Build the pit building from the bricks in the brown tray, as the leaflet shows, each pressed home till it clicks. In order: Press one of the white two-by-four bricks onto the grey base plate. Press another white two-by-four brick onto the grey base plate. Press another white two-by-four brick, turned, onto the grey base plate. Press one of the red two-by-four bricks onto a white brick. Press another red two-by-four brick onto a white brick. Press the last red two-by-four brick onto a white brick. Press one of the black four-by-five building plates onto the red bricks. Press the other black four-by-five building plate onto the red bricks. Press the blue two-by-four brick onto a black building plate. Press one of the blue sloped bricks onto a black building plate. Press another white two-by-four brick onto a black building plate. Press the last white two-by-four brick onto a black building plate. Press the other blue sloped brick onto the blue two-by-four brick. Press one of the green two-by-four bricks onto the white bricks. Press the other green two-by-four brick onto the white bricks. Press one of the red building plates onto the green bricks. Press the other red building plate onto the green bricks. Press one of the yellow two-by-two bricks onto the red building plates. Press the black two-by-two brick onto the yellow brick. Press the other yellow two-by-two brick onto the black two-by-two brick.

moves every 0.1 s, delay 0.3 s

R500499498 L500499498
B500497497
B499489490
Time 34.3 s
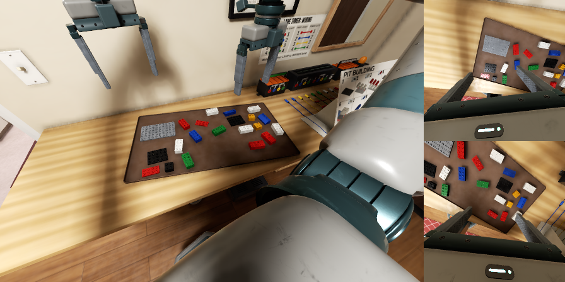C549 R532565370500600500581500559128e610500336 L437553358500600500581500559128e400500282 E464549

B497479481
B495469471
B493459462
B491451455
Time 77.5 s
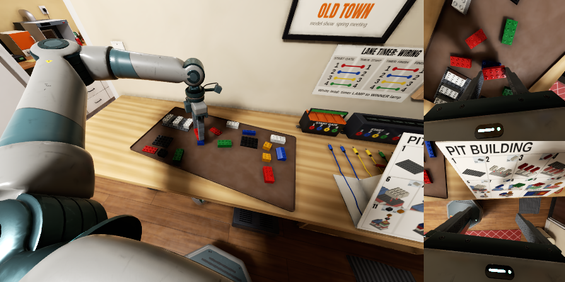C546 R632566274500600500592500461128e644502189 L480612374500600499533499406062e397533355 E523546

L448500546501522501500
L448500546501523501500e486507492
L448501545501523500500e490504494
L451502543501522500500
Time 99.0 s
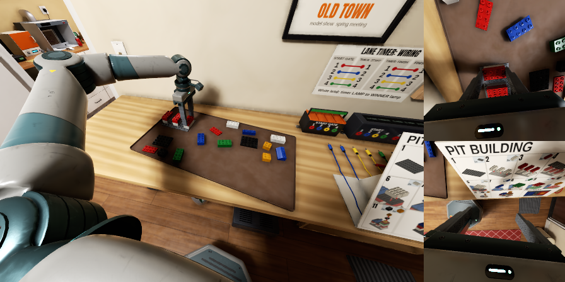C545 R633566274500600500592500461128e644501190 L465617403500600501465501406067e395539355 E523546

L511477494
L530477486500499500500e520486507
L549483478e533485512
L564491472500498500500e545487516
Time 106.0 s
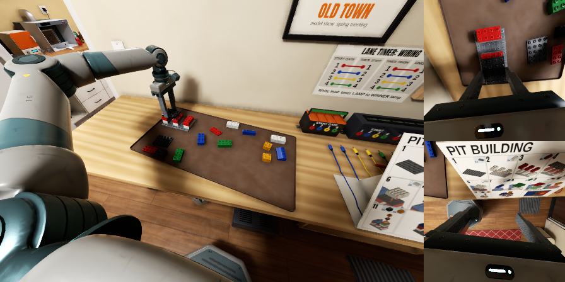C546 R633566274500600500592500461128e644501189 L440611412500600500466500406063e384540348 E523546

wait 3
L501499499
hold
L501499499
hold
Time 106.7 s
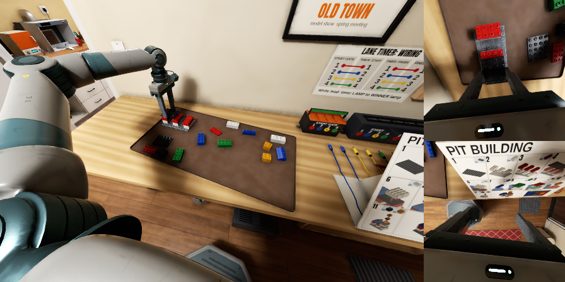C546 R632566274500600500592500461128e644501189 L439611412500600500466500406063e383540348 E523546

hold
L500501499500501500500
L500502499
L500504499e502499501
L500504499e502499501
L500506499e502499501
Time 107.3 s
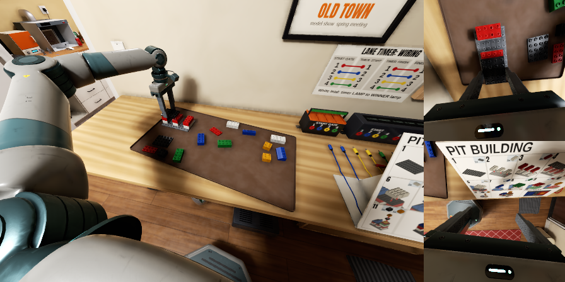C546 R632566274500600500592500461128e644501189 L440612412500600500466500406063e384540348 E523546

L500507499
L500507499
hold
hold
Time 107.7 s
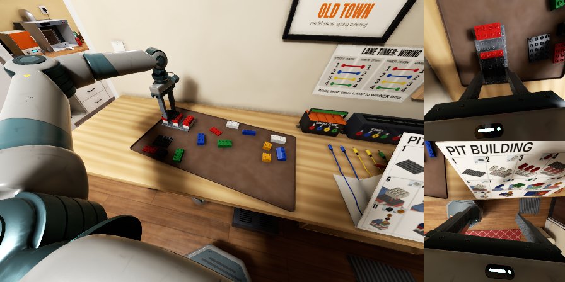C546 R632566274500600500592500461128e644501189 L440613412500600500465500406063e384540348 E523546

L500504499
L500501498
L500500498
L500499498500500500510
hold
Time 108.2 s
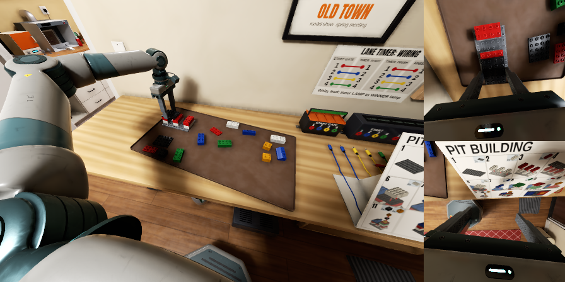C545 R633566274500600500592500461128e644501190 L440613413500600500465500406063e384540349 E523546

L499497499
L499490499
L499484499
L500485499
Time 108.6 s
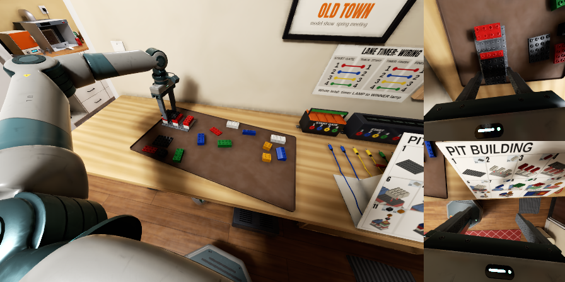C546 R633566274500600500592500461128e644501189 L440613412500600500465500406073e384540348 E523546

L500490499500500500460
L500496499500500500460
L500500500500500500460
L500503500500500500467
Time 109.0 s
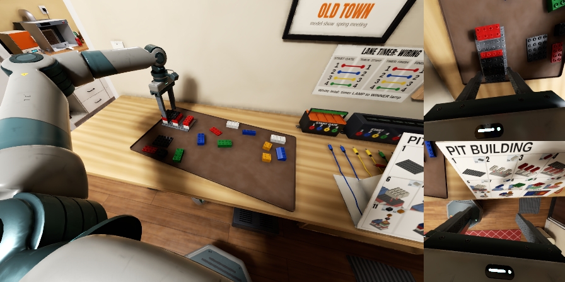C546 R632566274500600500592500461128e644501189 L440609412500600500465500406073e384538348 E523546

L500506499
L500509499
L500513499
L499519499
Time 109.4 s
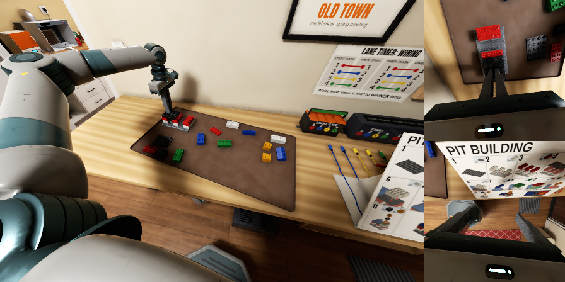C546 R632566274500600500592500461128e644501189 L440609412500600500465500406000e384539348 E523546

L499526499
L499528499
hold
hold
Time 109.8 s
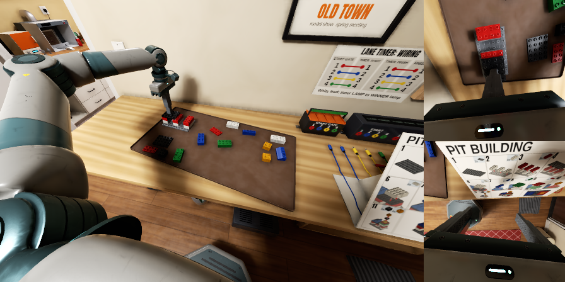C545 R632566274500600500592500461128e644502190 L440611413500600501465501406000e384540349 E523546

hold
hold
L499514499
L499503498
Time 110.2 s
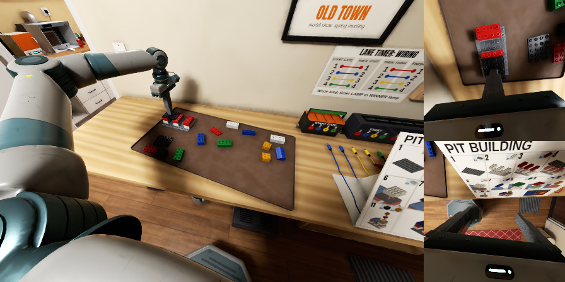C545 R633566274500600500592500461128e644501192 L440612414500600501465501406000e384540350 E523546

L499488495e497493497
L499476487500499499500e492489493
L498473465500498499500e480489484
L497481442500497500540e469495476
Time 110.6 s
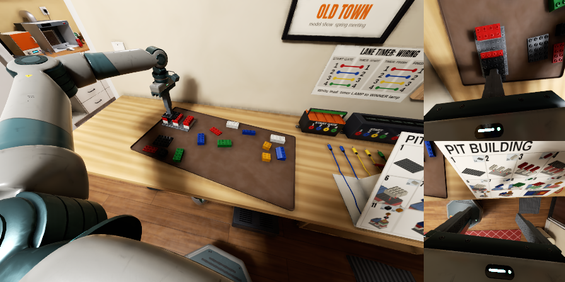C545 R633566274500600500592500461128e644501190 L440611412499600500465500406000e384540348 E523546

L496498428500496500540e464503472
L496511425500495500540
L496521430499495500532
L497527437
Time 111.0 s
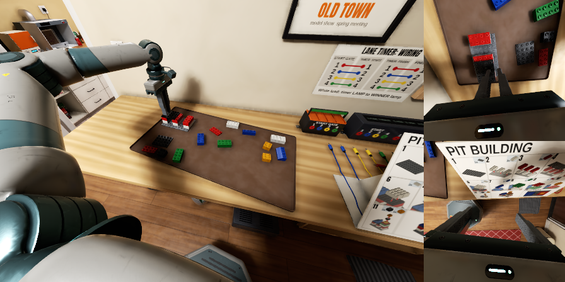C545 R632565273500600500592500461128e644501189 L439605397500600501468501405040e375538341 E523546

L498528453499498500500
L499526469499498499500
L500518484499499499500
hold
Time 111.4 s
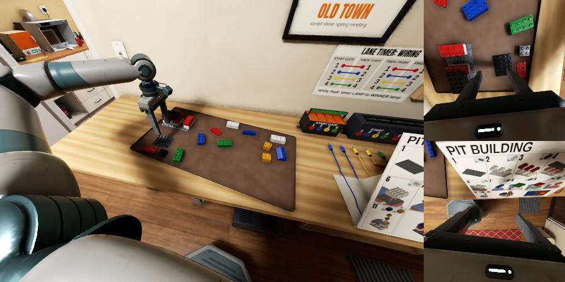C546 R633566274500600500592500461128e644501189 L439613377499600501473501404072e366543333 E523546

hold
hold
hold
L499509499
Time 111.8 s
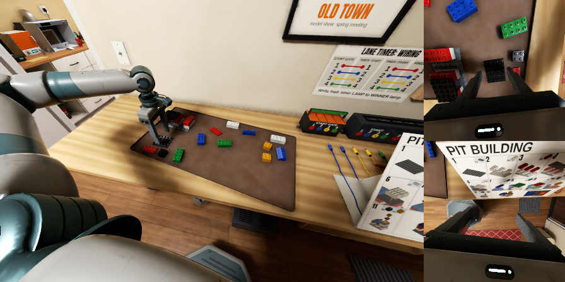C546 R633566274500600500592500461128e644501189 L439618373500600500473500404072e364545332 E523546

L499518499
L499522499
L499518500
L499510500
L499505499
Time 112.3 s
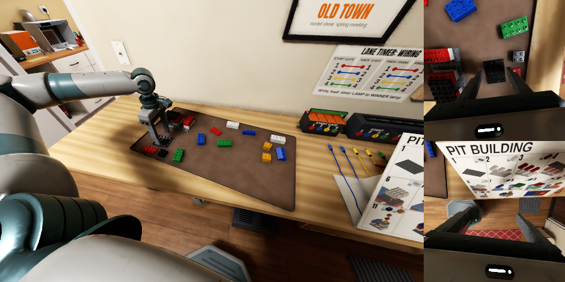C546 R633566274500600500592500461128e644501189 L438621373500600500473500404072e364546332 E523546

L500501499
L500500499500500500460
L500499499500500500460
L500499499500500500460
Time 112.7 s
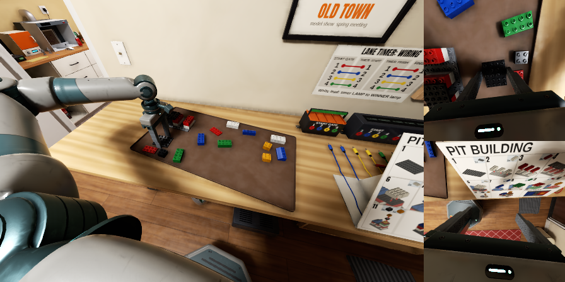C546 R633566274500600500592500461128e644501189 L438625373500600500473500404072e364547332 E523546

L500499499500500500490
L500499499500500500490
L500499499500500500490
hold
hold
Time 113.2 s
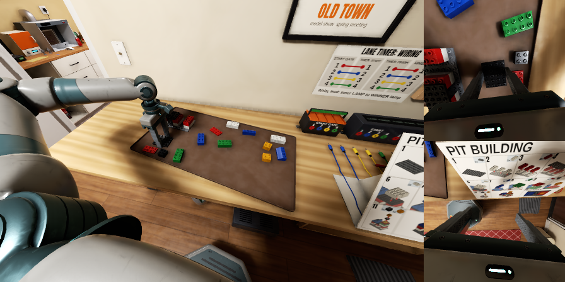C546 R633566274500600500592500461128e644501189 L438625373500600500473500404063e364547332 E523546

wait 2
L501485502
L504470506e505487504
L514457519500502500500
L525455531500503500500
L535460544500504500500
L541468551500504500500
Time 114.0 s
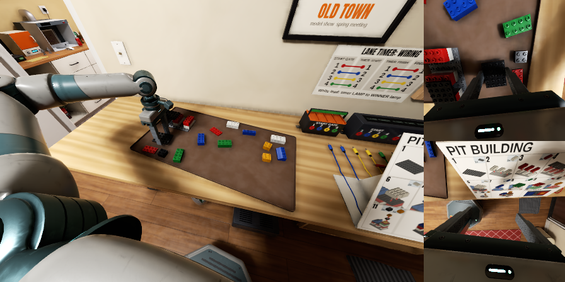C546 R633566274500600500592500461128e644501189 L439620374500600500473500404063e365546332 E523546

L543479554501504500500e554482538
L541489552501504500500e555484535
L533500543e546493528
L524508532502502500500e534500520
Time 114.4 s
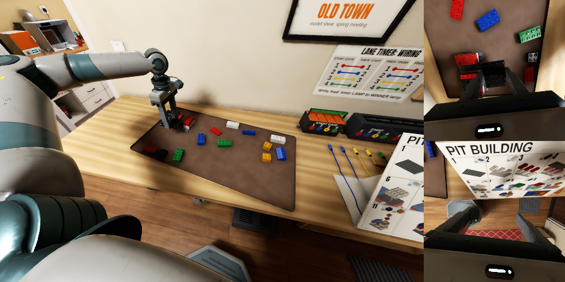C546 R633566274500600500592500461128e644501189 L450607389500600499469499405063e376538342 E523546

L513515518
L506517508
L501513502
hold
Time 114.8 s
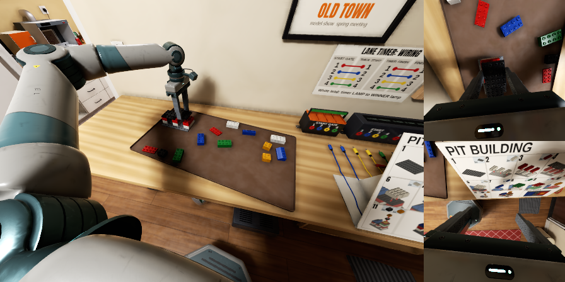C546 R632566273500600500592500461128e644501189 L461608403500600499466499406063e393535353 E523546

hold
hold
hold
L498501499
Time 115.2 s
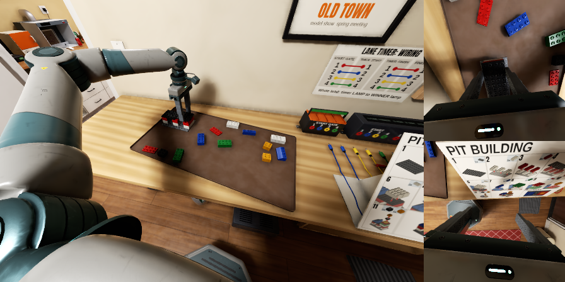C546 R632566273500600500592500461128e644501189 L462611404500600500466500406063e393537353 E523546

L497502499
L497503499
hold
L498501500
hold
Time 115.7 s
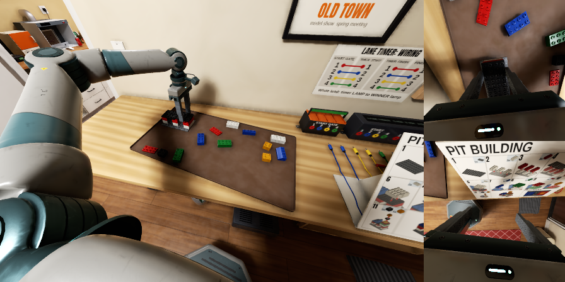C546 R632566273500600500592500461128e644501189 L461612404500600500466500406063e393537353 E523546

L499501500
L499502499
L499504499
L499506499
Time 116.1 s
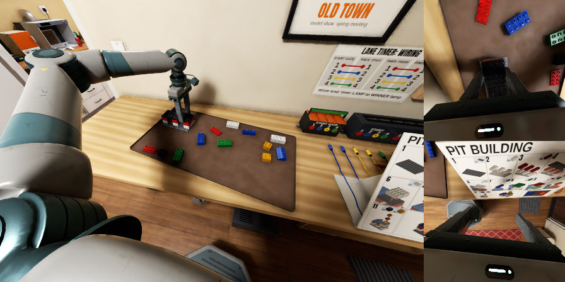C546 R632566273500600500592500461128e644501189 L461612404500600500466500406063e393538353 E523546

L499506499
L499507499
hold
hold
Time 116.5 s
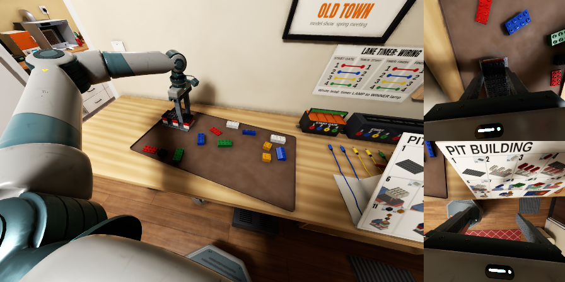C545 R632566274500600500592500461128e644501189 L461613405500600501466501406063e393538353 E523546

L499504499
L499501499
L499500499
L499499499499500500510
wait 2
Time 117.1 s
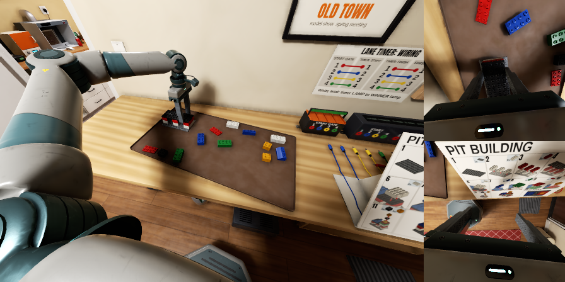C545 R633566274500600500592500461128e644501190 L461613405500600501466501406063e393538354 E523546

hold
L500497499
L500490499
L500484499
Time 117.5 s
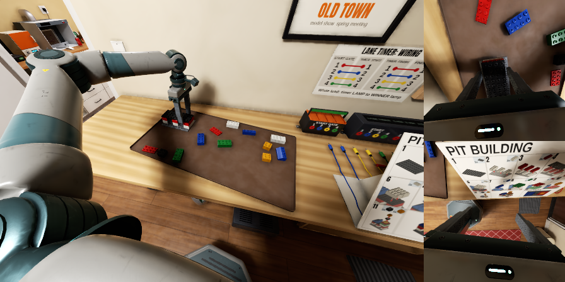C546 R632566274500600500592500461128e644501189 L461613404500600500466500406073e393538353 E523546

L500485499
L499490499500500500460
L499496499500500500460
L500500499500500500460
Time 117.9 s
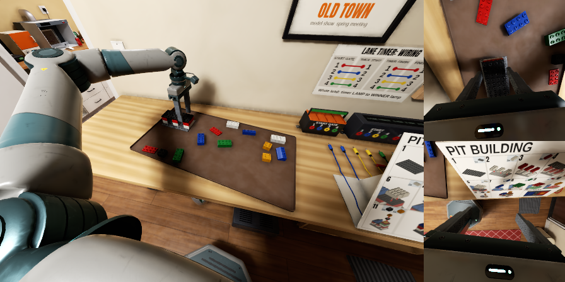C546 R632566273500600500592500461128e644501189 L461610404500600500466500406073e393537353 E523546

L500503499501500500467
L500506499
L500510499e503501502
L499514499
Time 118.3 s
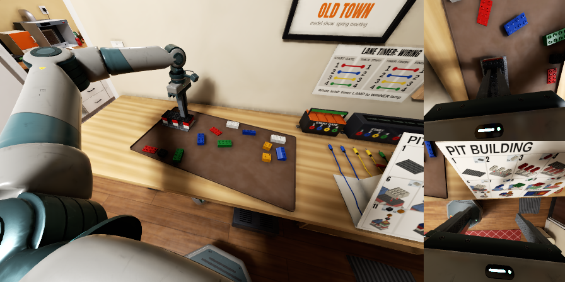C546 R632566273500600500592500461128e644501189 L461609404500600500466500406000e393537353 E523546

L499519499
L499526499
L499528499
hold
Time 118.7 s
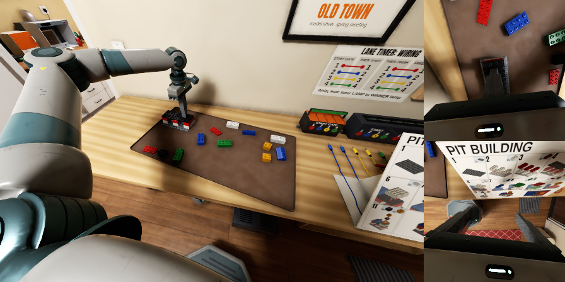C545 R632566274500600500592500461128e644502190 L461611405500600501466501406000e393537354 E523546

hold
hold
hold
L499514499
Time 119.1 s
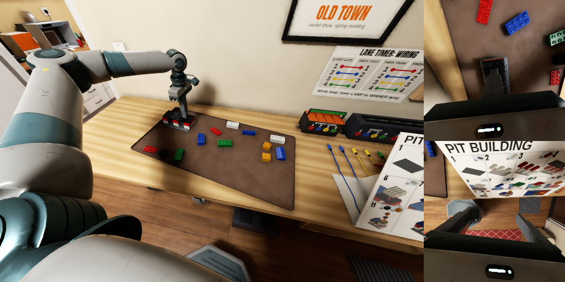C545 R633566274500600500592500461128e644502191 L462612406500600501466501406000e393538355 E523546

L499503498
L502488495499499500500
L506476489500497500500
L518473473500491499500e502484498
L529481456500484499540e506484500
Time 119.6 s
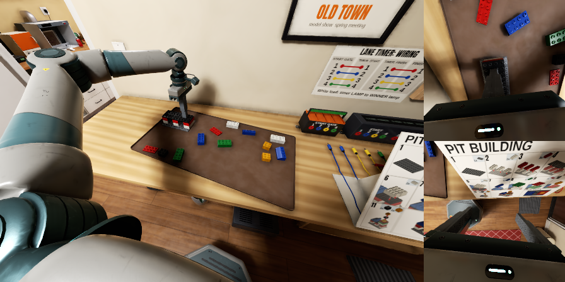C545 R633566274500600500592500461128e644501191 L461611405500600500466500406000e394538355 E523546

L537497446500480500540
L540510444500479500540
L537521447499480500538
L533527453499482500500
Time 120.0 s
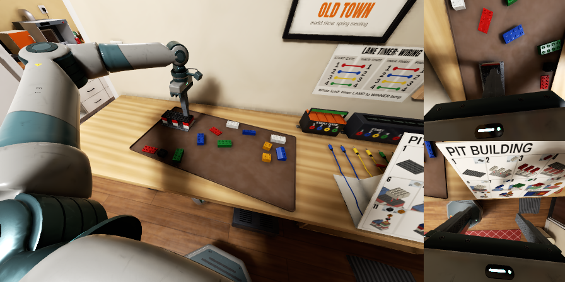C546 R632565273500600500592500461128e644501189 L466605397500600500474500403006e393533352 E523546

L524529465499487500500e516506509
L515527476499491499500
L507519487
hold
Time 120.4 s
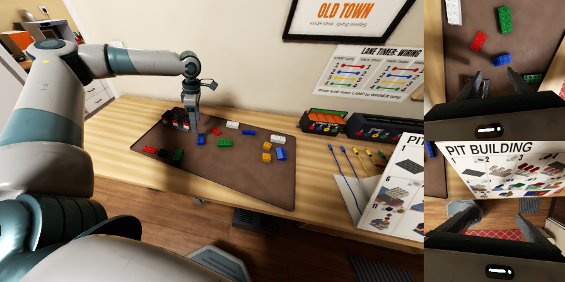C546 R632566274500600500592500461128e644501189 L479610380500600501497501400075e398533355 E523546

hold
L499500499500500500500
hold
hold
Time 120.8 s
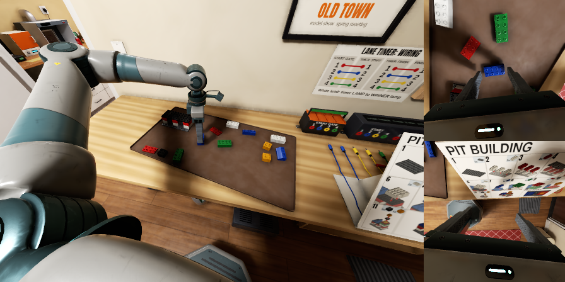C546 R632566273500600500592500461128e644501189 L483617374500600500505500400075e401535357 E523546

L500507500
L500514500
L499516500
L499513500
L499507500
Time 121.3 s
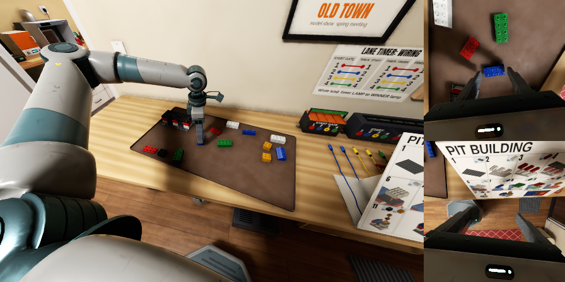C546 R632566274500600500592500461128e644501189 L483619375500600500505500400075e401536357 E523546

hold
hold
L499500499500500500460
L499500499500500500460
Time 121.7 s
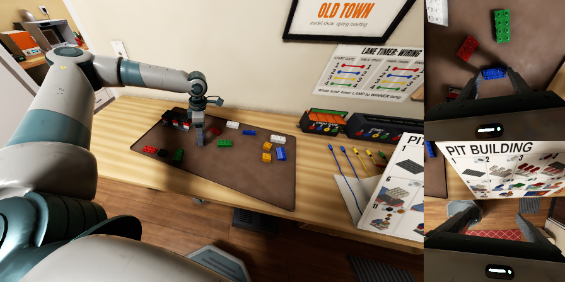C546 R632566273500600500592500461128e644501189 L483623375500600500505500400075e401538357 E523546

L499500499500500500460
L499499499500500500490
L499499499500500500490
L500499499500500500490
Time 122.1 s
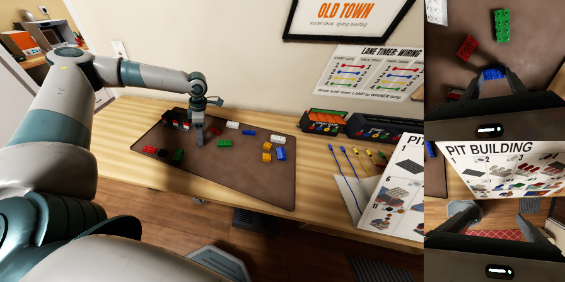C546 R632566274500600500592500461128e644501189 L483623375500600500505500400062e401538357 E523546

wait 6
L498500499
hold
hold
hold
L498486501
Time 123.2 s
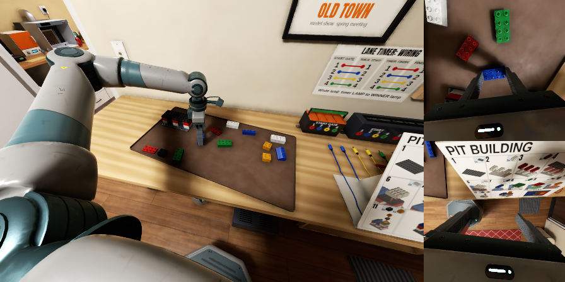C546 R632566274500600500592500461128e644501189 L483623375500600500505500400062e401538357 E523546

L495473503500501500500
L485460513500504500500e489483492
L474457522500507500500e481484488
L463461532500510500500e476489486
L456469538500512500500e475495486
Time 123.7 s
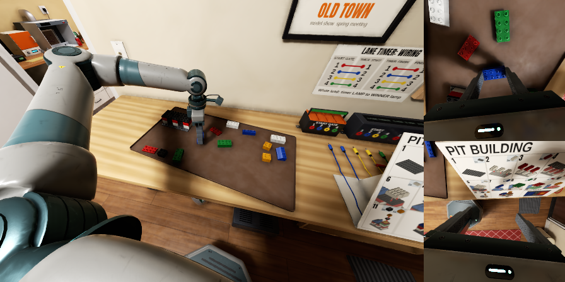C546 R632566273500600500592500461128e644501189 L482618375500600500504500400062e400535356 E523546

L452478543500514500500e478499488
L450485544501514500500
L449491545501514500500
L449495545501514501500
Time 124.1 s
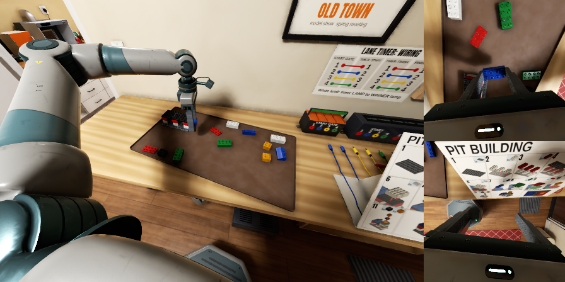C546 R632566274500600500592500461128e644501189 L470606386500600499493499400062e391532351 E523546

L452502542501513501500
L458507537501512501500
L468512528501509501500e497507499
L478513519501506500500e499504500
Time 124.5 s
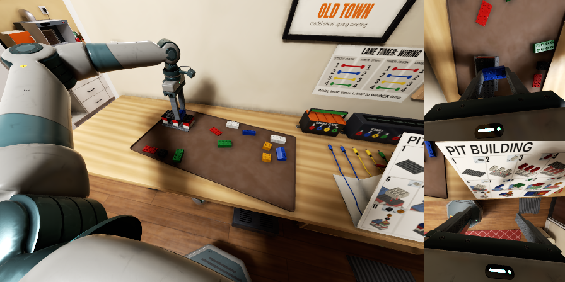C546 R632566274500600500592500461128e644501189 L454603401501600499476499403062e386535349 E523546

L488510509e500504501
Le501501501
hold
hold
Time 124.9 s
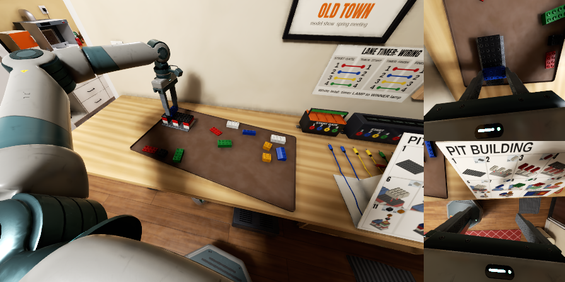C546 R632566273500600500592500461128e644501189 L444607410500600499467499406062e385537348 E523546

L500499499
hold
hold
L500501499
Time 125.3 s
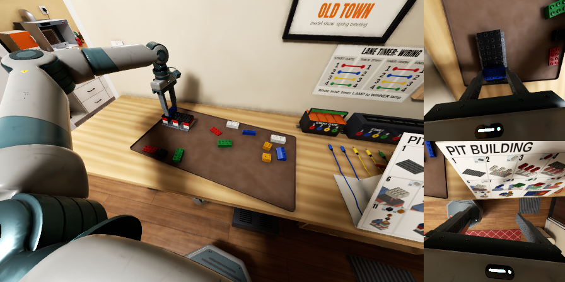C546 R632566274500600500592500461128e644501189 L443608411500600500466500406062e385537348 E523546

L500502499
L500504499
L500504499
L500506499
L500508499
L500512499
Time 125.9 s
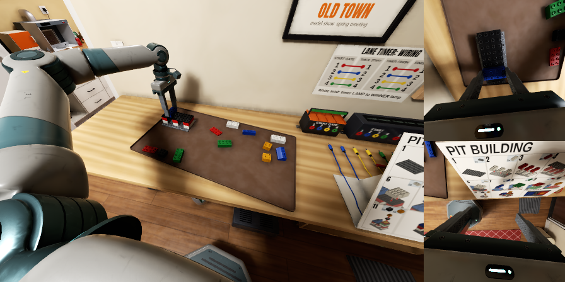C546 R632566274500600500592500461128e644501189 L443609411500600500466500406062e385538348 E523546

L500516499
L500517499
hold
hold
